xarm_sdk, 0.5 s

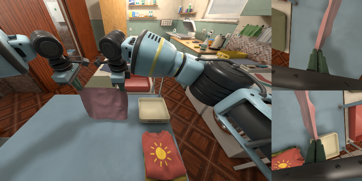R 541 66 1076, 20 0 -98, 98 0 20, 2. L 549 281 1076, 21 -1 -98, -98 1 -21, 2. Base. Head 0 39. Camera 188 0 1349, 78 0 -63, 0 -100 0
right.set_servo_cartesian([541.4, 66.5, 1075.7, 168.5, 0.2, 89.9])
right.set_gripper_position(15)
left.set_servo_cartesian([549.0, 281.0, 1076.1, -167.7, -0.2, -90.7])
left.set_gripper_position(15)
base.move(0.0, 0.0, 0.0)
head.move(0.0, 39.1)

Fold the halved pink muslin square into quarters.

right.set_servo_cartesian([541.9, 66.1, 1074.7, 168.5, 0.3, 89.9])
right.set_gripper_position(0)
left.set_servo_cartesian([549.5, 281.7, 1075.4, -167.7, -0.1, -90.5])
left.set_gripper_position(0)
base.move(-0.2, 0.0, 0.0)
head.move(0.0, 39.2)
